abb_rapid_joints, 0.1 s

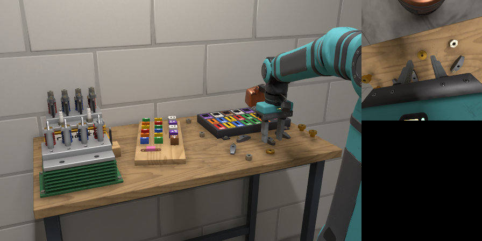R joints 24 -12 120 0 72 -16, 478 -188 58, -1 0 -100, 15 99 0, 46. Base. Camera -335 613 531, 82 -46 -35, -49 -87 0
MoveAbsJ [24.3,-11.8,120.1,0.1,72.1,-15.8], vmax, fine, tool0;
g_MoveTo 45.7;
Set_base [0.0,0.0,0.0];

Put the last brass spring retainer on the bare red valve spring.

MoveAbsJ [24.2,-11.2,122.1,0.1,69.5,-15.7], vmax, fine, tool0;
Set_base [-0.2,0.1,0.0];
